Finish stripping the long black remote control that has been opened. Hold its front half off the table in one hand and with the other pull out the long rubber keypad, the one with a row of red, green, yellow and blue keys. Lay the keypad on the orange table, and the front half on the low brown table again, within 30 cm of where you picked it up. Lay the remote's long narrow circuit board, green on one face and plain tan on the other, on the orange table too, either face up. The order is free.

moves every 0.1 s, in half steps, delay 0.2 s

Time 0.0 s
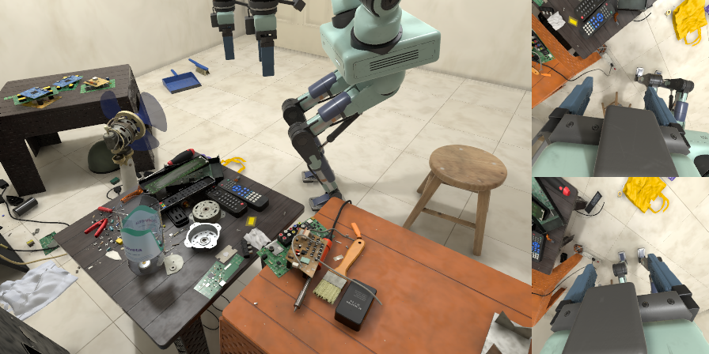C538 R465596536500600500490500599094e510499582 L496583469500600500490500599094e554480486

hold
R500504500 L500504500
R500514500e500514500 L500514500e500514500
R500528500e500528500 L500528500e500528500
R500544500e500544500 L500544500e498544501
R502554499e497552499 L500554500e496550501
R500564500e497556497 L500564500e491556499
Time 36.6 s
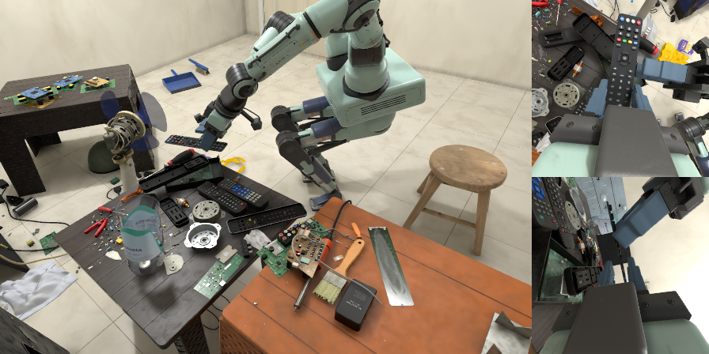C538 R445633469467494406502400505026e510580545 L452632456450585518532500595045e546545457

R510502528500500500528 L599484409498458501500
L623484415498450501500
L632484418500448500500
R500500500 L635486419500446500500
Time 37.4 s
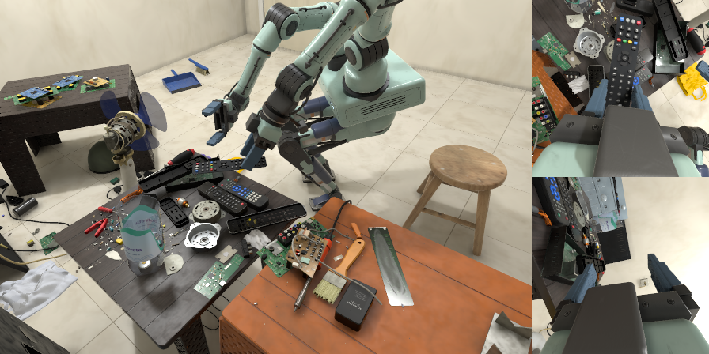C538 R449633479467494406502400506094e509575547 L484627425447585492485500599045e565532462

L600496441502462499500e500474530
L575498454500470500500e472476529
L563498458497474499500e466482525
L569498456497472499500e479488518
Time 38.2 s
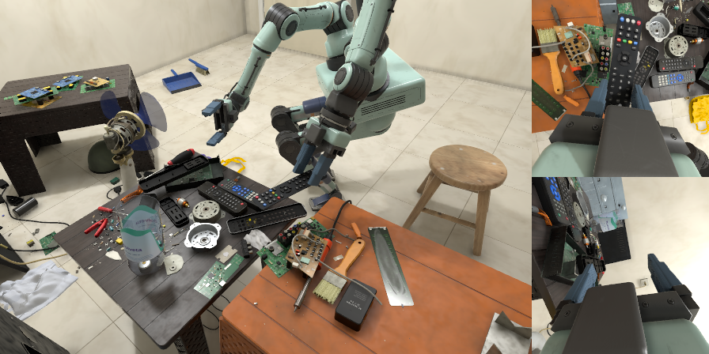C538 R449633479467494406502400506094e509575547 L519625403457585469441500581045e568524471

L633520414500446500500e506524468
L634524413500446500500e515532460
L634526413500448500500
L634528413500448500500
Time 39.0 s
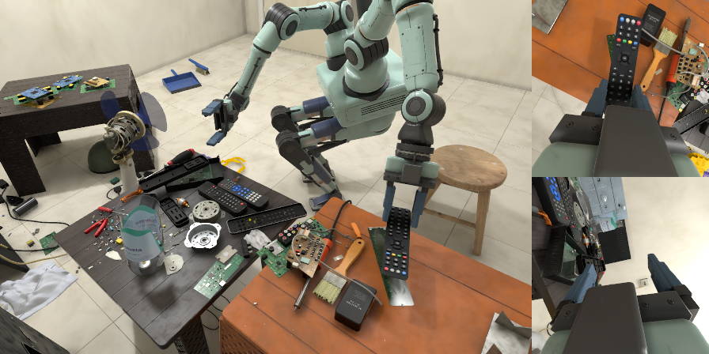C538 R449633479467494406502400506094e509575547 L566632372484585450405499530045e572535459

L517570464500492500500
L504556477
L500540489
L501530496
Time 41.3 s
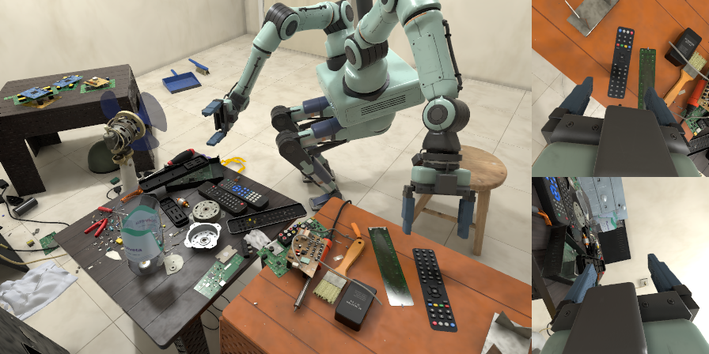C538 R449633479467494406502400506094e509575547 L578630368493585447401500514094e572536458

hold
hold
hold
L502500499
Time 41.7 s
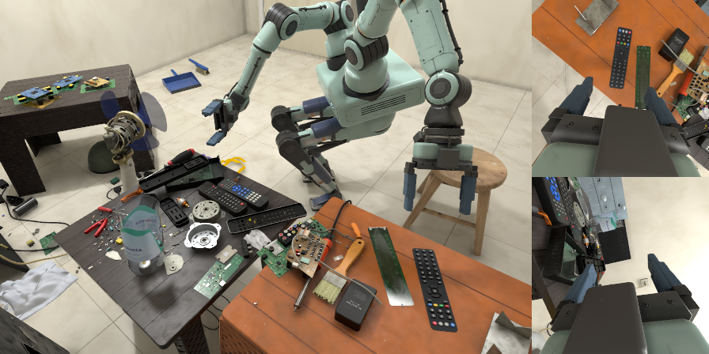C538 R449633479467494406502400506094e509575547 L579622373493585447401500514094e570530464

hold
hold
hold
hold
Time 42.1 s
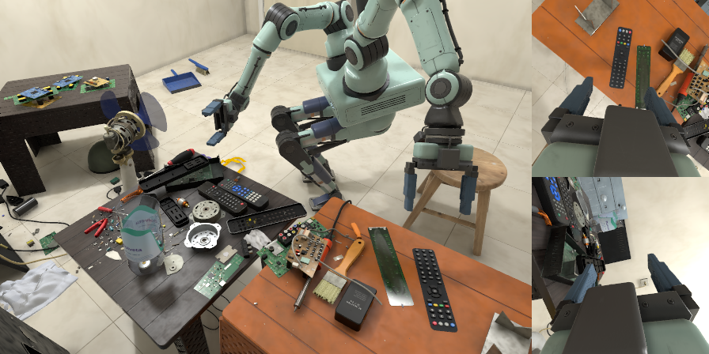C538 R449633479467494406502400506094e509575547 L579622372493585448401500514094e570530464

hold
hold
hold
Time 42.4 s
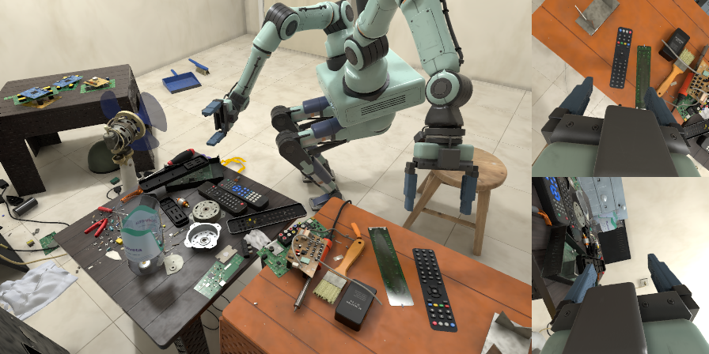C538 R449633479467494406502400506094e509575547 L579622372493585448401500514094e570530464

hold
hold
hold
hold
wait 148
done
